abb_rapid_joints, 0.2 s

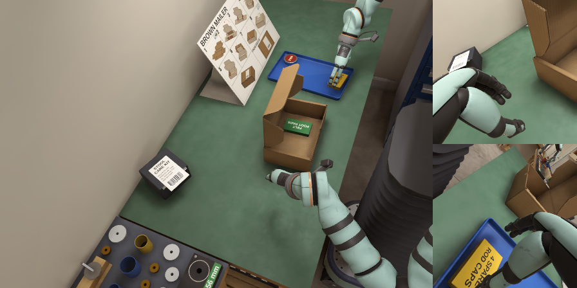R joints 91 75 -137 105 -3 25 47, 370 -299 53, 5 0 -100, 15 99 1, 81, tips 13 -10 103, 18 89 104, 3 89 106. L joints 7 42 -8 126 71 -87 60, 402 227 122, -4 -34 -94, -100 10 0, 36, tips 12 -15 105, 18 -63 105, 3 -63 105. Torso joints 337. Base. Camera 273 698 996, 34 -49 -81, -90 -41 -13
T_ROB_R: MoveAbsJ [91.3,74.7,-137.2,105.0,-3.4,24.8,47.4], vmax, fine, tool0;
T_ROB_R: g_MoveTo 80.6;
T_ROB_R: Set_thumb [12.7,-10.4,103.2];
T_ROB_R: Set_index [18.1,89.3,104.2];
T_ROB_R: Set_middle [3.4,89.2,105.6];
T_ROB_L: MoveAbsJ [6.5,42.3,-7.8,125.7,71.0,-86.5,59.5], vmax, fine, tool0;
T_ROB_L: g_MoveTo 35.7;
T_ROB_L: Set_thumb [12.4,-15.1,104.9];
T_ROB_L: Set_index [17.8,-63.3,105.4];
T_ROB_L: Set_middle [3.3,-63.4,105.2];
Set_torso [337.3];
Set_base [0.0,0.0,0.0];

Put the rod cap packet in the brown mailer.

T_ROB_R: MoveAbsJ [88.5,74.5,-135.9,100.8,-7.3,29.4,49.8], vmax, fine, tool0;
T_ROB_R: Set_thumb [12.7,-10.6,103.9];
T_ROB_R: Set_index [18.0,89.2,104.2];
T_ROB_R: Set_middle [3.4,89.4,105.6];
T_ROB_L: MoveAbsJ [6.2,41.8,-8.0,125.0,70.3,-85.9,58.7], vmax, fine, tool0;
T_ROB_L: g_MoveTo 35.5;
T_ROB_L: Set_index [17.8,-63.7,105.4];
T_ROB_L: Set_middle [3.3,-63.2,105.2];
Set_torso [342.0];
